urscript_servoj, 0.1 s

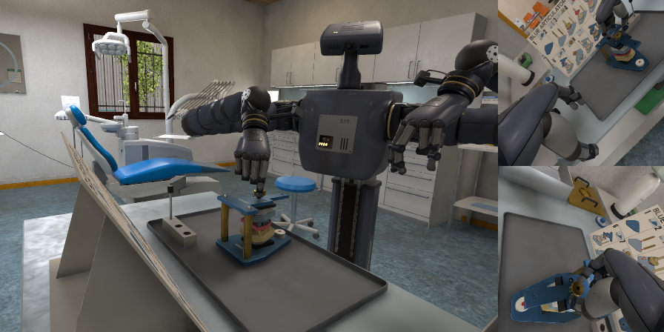R joints 83 30 -74 112 63 -76 44, 505 -2 143, 1 1 -100, 79 61 1, 13, tips 16 27 124, 15 65 125, 6 45 70, -10 42 61, -22 41 56. L joints 91 86 -62 133 98 -76 20, 389 279 227, 0 0 -100, -87 50 0, 68, tips 15 -5 125, 24 -88 125, 6 -88 126, -10 -40 66, -22 -39 59. Torso joints 654. Camera 1030 389 330, -76 -61 -20, -63 77 3
servoj([1.4526, 0.5228, -1.2946, 1.9583, 1.1073, -1.3296, 0.7676]) # right
rq_move(221) # right
set_thumb([0.016, 0.027, 0.124]) # right
set_index([0.015, 0.065, 0.125]) # right
set_middle([0.006, 0.045, 0.070]) # right
set_ring([-0.010, 0.042, 0.061]) # right
set_little([-0.022, 0.041, 0.056]) # right
servoj([1.5917, 1.5019, -1.0777, 2.3158, 1.7153, -1.3350, 0.3445]) # left
rq_move(75) # left
set_thumb([0.015, -0.005, 0.125]) # left
set_index([0.024, -0.088, 0.125]) # left
set_middle([0.006, -0.088, 0.126]) # left
set_ring([-0.010, -0.040, 0.066]) # left
set_little([-0.022, -0.039, 0.059]) # left
set_torso([0.654])

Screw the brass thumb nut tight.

servoj([1.4531, 0.5217, -1.2948, 1.9578, 1.1076, -1.3308, 0.7683]) # right
rq_move(211) # right
set_thumb([0.010, 0.025, 0.124]) # right
set_index([0.019, 0.068, 0.125]) # right
set_middle([0.006, 0.044, 0.069]) # right
set_little([-0.021, 0.041, 0.055]) # right
rq_move(74) # left
set_middle([0.006, -0.089, 0.126]) # left
set_little([-0.021, -0.039, 0.059]) # left
